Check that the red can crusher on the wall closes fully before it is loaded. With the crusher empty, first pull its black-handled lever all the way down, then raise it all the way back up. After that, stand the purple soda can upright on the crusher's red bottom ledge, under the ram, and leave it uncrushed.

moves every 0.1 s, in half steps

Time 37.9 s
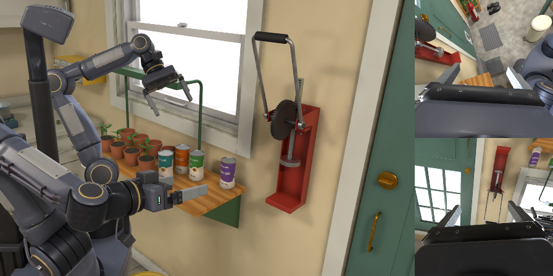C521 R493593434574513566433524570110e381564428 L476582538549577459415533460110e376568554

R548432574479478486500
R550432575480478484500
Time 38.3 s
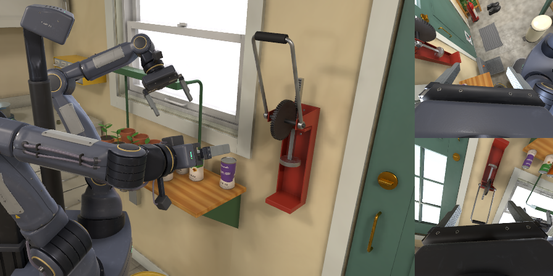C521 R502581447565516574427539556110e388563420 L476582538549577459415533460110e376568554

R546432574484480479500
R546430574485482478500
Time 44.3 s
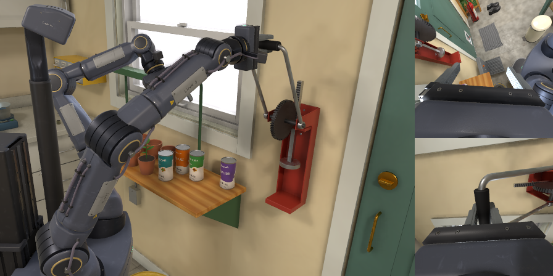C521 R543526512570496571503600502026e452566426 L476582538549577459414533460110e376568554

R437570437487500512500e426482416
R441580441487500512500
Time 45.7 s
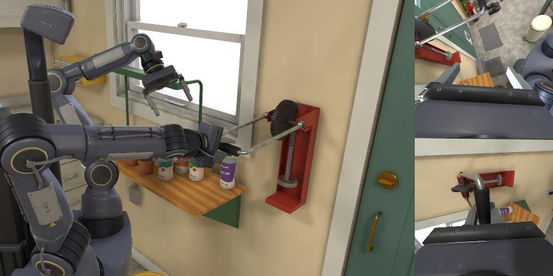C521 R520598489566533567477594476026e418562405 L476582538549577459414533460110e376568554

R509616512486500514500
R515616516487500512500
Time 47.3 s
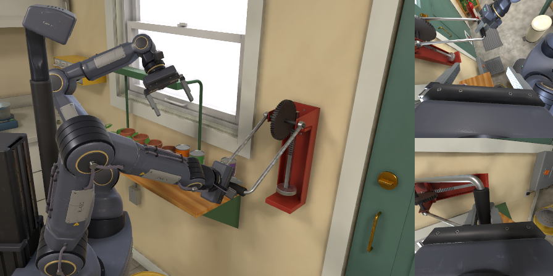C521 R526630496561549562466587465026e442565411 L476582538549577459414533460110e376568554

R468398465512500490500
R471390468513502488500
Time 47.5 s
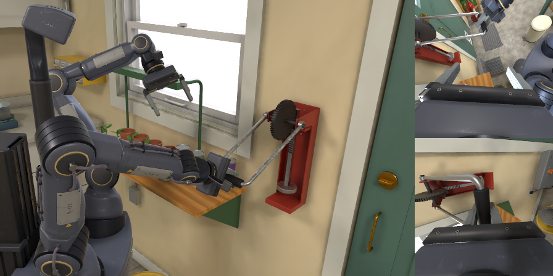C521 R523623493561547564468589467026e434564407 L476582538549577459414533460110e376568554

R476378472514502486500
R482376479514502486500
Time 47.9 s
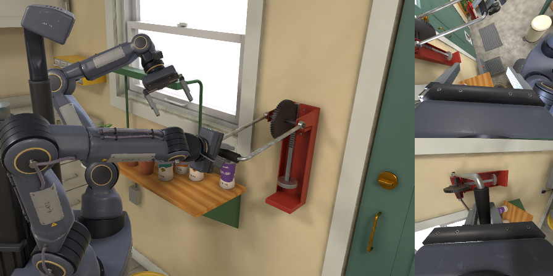C521 R519597488565536567475593474026e419562405 L476582538549577459414533460110e376568554

R503370503516502485500
R509370510515502486500
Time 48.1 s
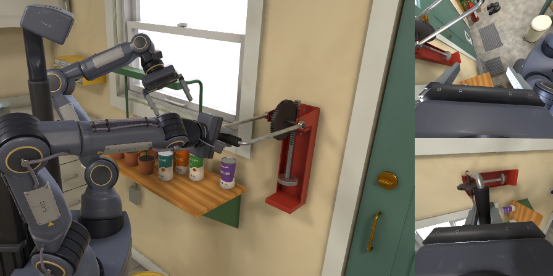C521 R519588488566531568478595478025e415562405 L475582538549577459414533460110e376568554

R515374516515502486500
R522374523515500486500
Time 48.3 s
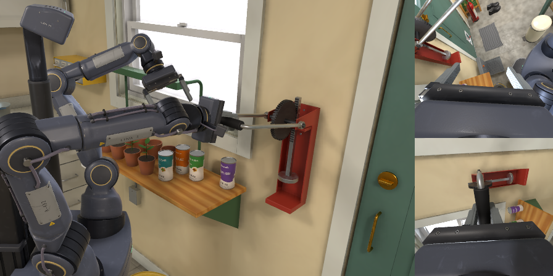C521 R520573490568525569483597482026e416562405 L476582538549577459415533460110e376568554

R528376529515500486500
R531384532515500486500
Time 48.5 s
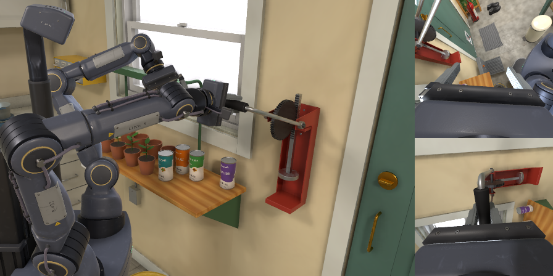C521 R523561493568519570487598486025e420562405 L476582538549577459415533460110e376568554

R535388538515502486500
R541392545515502486500e577506521
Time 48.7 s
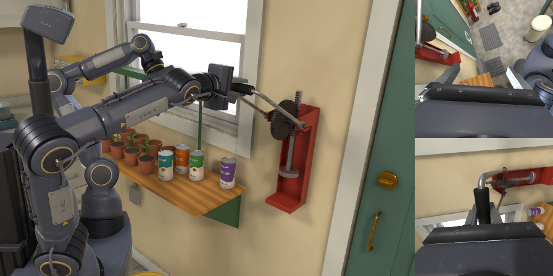C521 R527551497569513571491599490026e427563406 L476582538549577459415533460110e376568554

R546398548515500488500
R549404554515500488500
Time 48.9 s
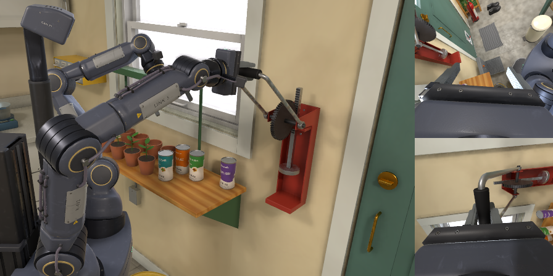C521 R532541502569509571494600494026e436563409 L476582538549577459415533460110e376568554

R554412557515500486500
R556420558515500486500
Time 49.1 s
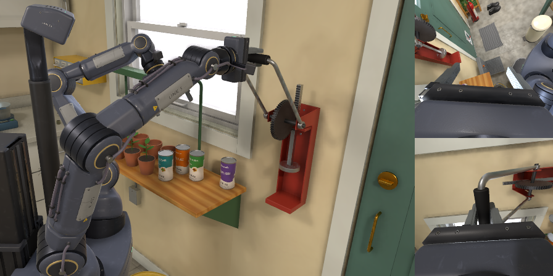C521 R538532508570502572499600498026e444564416 L476582538549577459415533460110e376568554

R554430556512500490500
R551440552512502490500
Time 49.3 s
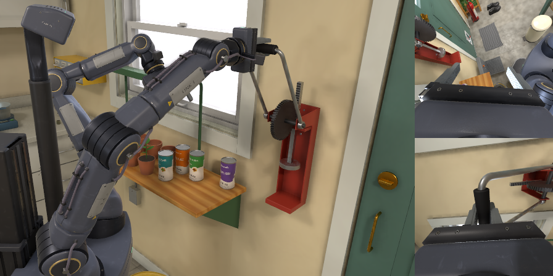C521 R544526514570499572501600501026e452566424 L476582538549577459415533460110e376568554

R542454543512502491500
R532468530509500493500
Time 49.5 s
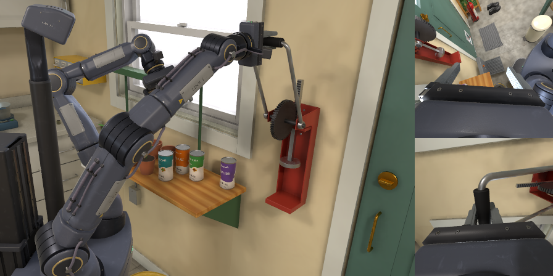C521 R548522519570495571504600504026e458568432 L476582538549577459414533460110e376568554

R520476520
R513484511
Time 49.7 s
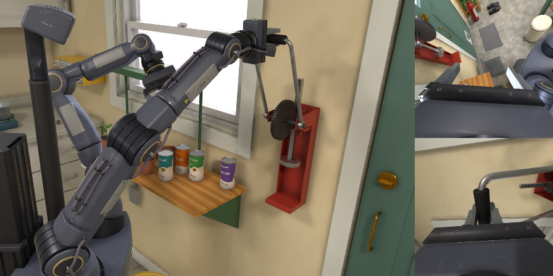C521 R550521521569493572505600505026e461570437 L476582538549577459414533460110e376568554

R507488505
hold
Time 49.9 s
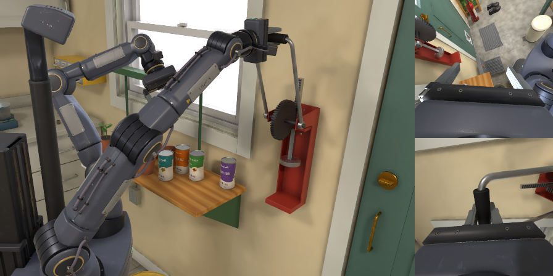C521 R551520521569493572505600505026e462571439 L476582538549577459414533460110e376568554

hold
hold
R499494497503502499528 L501504503498496499476
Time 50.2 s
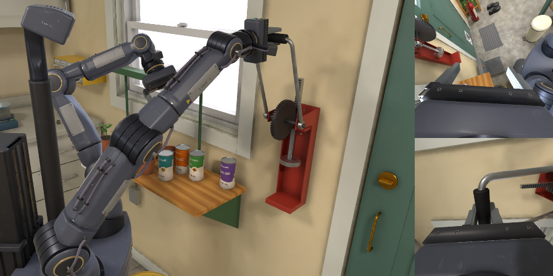C521 R551520521569493572505600505026e462571439 L476582538549577459415533460110e376568554

L506512508497492497500
R499494497503500499500 L512524519496484494500
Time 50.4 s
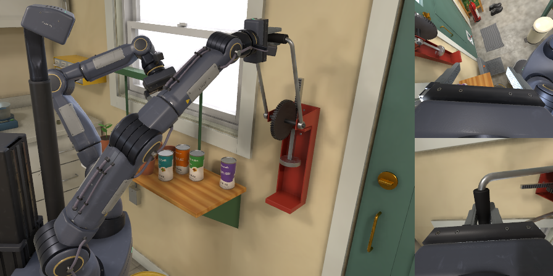C521 R551520521570492571506600505026e462571439 L477583539551576460417533456102e375569554

L520534528492476493500
L527542533490470492500
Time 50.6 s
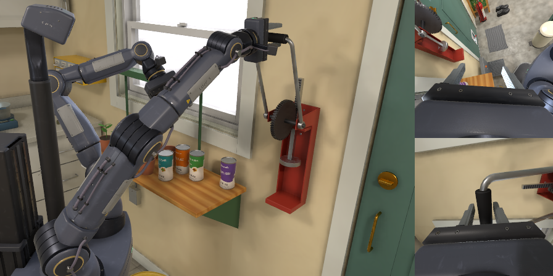C521 R551520521570491571506600506050e462571439 L480587542557573463422534447086e374569552

L529546538489466490500
L528548540489464490500
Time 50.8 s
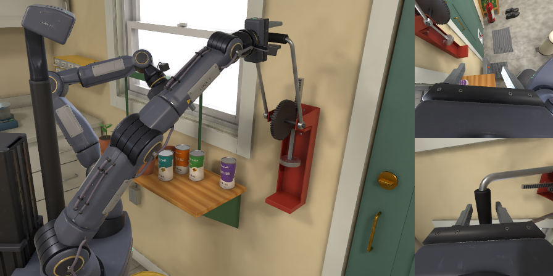C521 R551520521570491571506600506054e462571439 L483593547564570467430534437086e372570550

R496498494 L528548540489464490500
R489498490 L528548540489464490500
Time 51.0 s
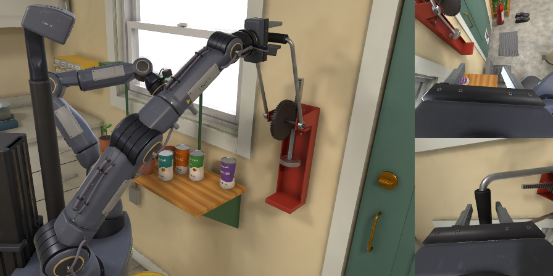C521 R551520521570491571506600506054e462571439 L486598551570566473440533427086e370570548

R480500480 L528548542490464488500
R464502464 L528548542490466488500
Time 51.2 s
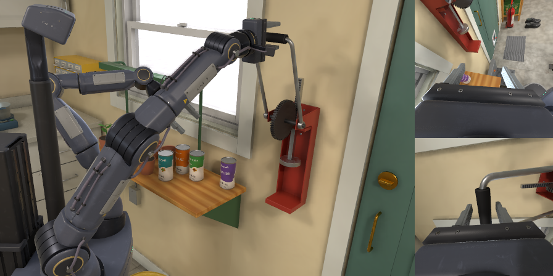C521 R549520519570491571506600506054e460570436 L490603555576562479451532419086e370570546

R449504446 L526548541489466490500
R435510432 L526548539489464490500
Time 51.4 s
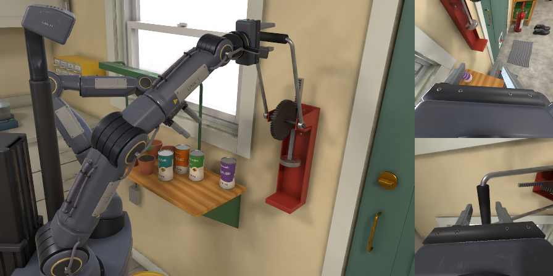C521 R543521513570491571506600507054e455567428 L493608560580559486462530412086e371569545

R428518428 L526546539489464490500
R430536428 L528548542489464490500
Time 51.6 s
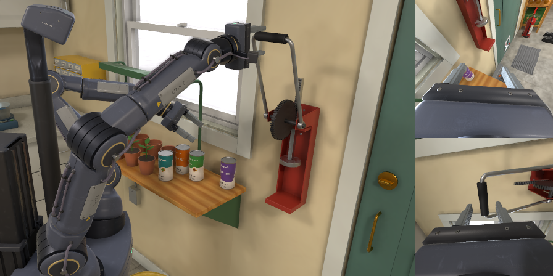C521 R536523505570491571506600507054e446565418 L496613564583555494475527407086e373568544

R437552437 L527550544489464490500
R452560451 L525548543489466490500
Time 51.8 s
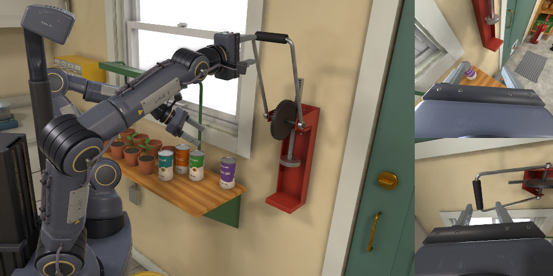C521 R530529499570491571506600507054e437564410 L499619568585553502488524404086e376566544

R462558463 L525548543489466490500
R473546474 L528552542489464490500
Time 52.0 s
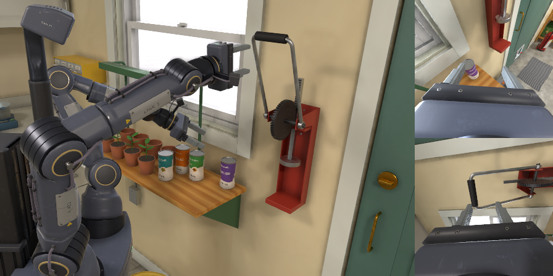C521 R527534496570491571506600507054e430564405 L501622572586550508497521402086e380565547

R484530486 L528552542489464490500
R492512493 L526552539489466490500
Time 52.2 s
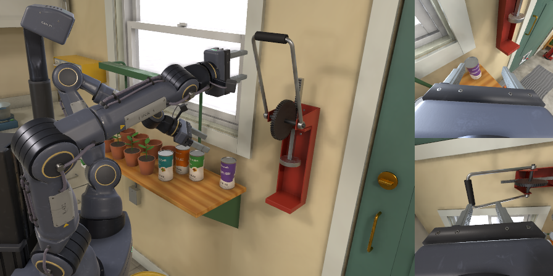C521 R525538495570491571506600507054e427564404 L505629577586547520514515402086e386563550

R494506498 L526554539489464490500
L526554535489464490500
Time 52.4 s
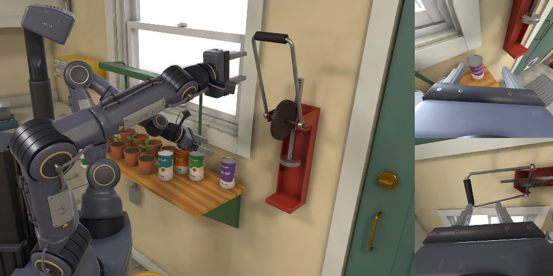C521 R525538494570491571506600506054e427564403 L508635581584545529527510404086e393562556

L525552532489466490500
R499498497 L523550530491468490500
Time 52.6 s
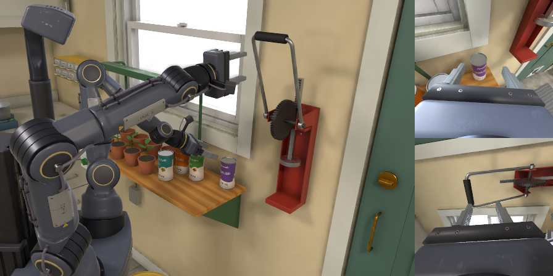C521 R525538494570491571506600506054e427564403 L510640584582544536538505408086e402562560

L519546524493472491500
L514534515494480494500
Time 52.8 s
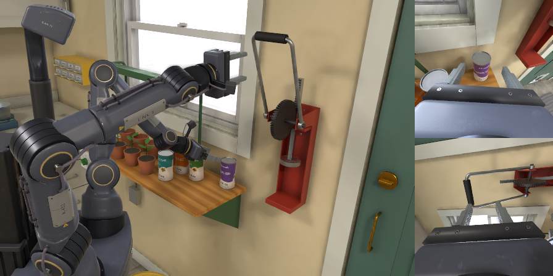C521 R525538494570491571506600506054e427564403 L513645587580543543547502412086e411562563

L506518506497488497500
L501506503499492497500
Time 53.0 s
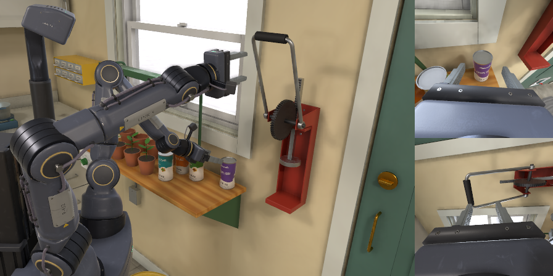C521 R525538494570491571506600506054e427564403 L513647587578542546550501413086e416562564

L499502502
hold
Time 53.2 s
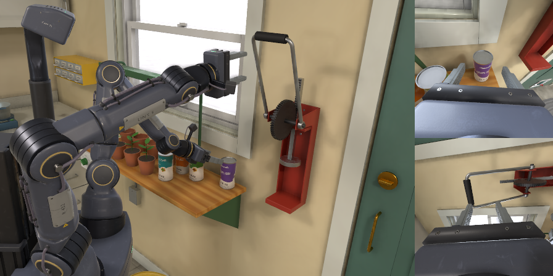C521 R525538494570491571506600506054e427564403 L513647587578542546551500414086e417563565

R498498499
hold
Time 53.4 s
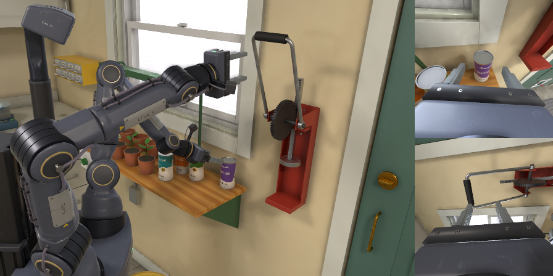C521 R525538494570491571506600506054e427564403 L513647587578542546551500414086e417563565

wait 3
L496498499
L496496499
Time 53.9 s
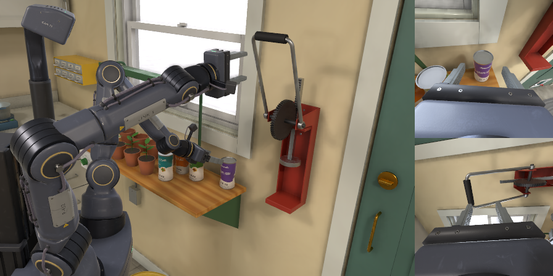C521 R525538494570491571506600506054e427564403 L513647587578542546551500414086e417563565

hold
hold
hold
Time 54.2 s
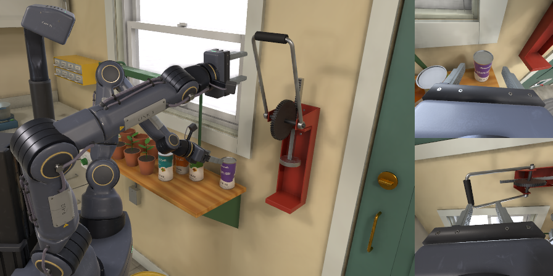C521 R525538494570491571506600506054e427564403 L513647587578542546551500414086e417563565

L503506503
L510514508
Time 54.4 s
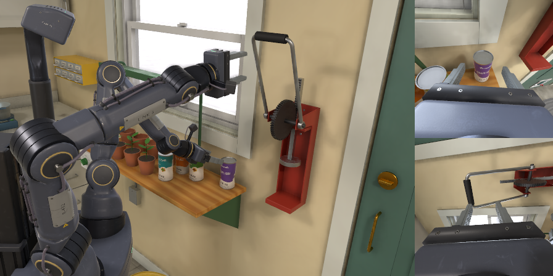C521 R525538494570491571506600506054e427564403 L514647588578542546551500414086e418563565

L524530517
L538544524
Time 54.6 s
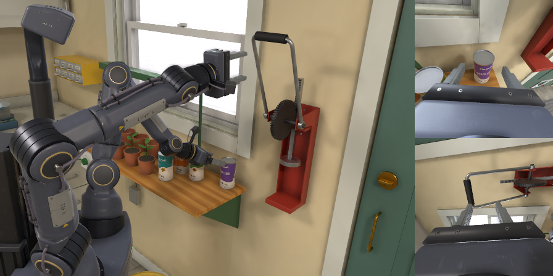C521 R525538494570491571506600506054e427564403 L517651590578542546551500414086e422563566

L546556531
L547558534e580536537
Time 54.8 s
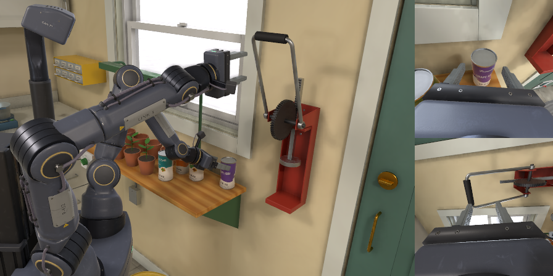C521 R525538494570491571506600506054e427564403 L522658593578542546551500414086e432566569

L541550529
L531538522
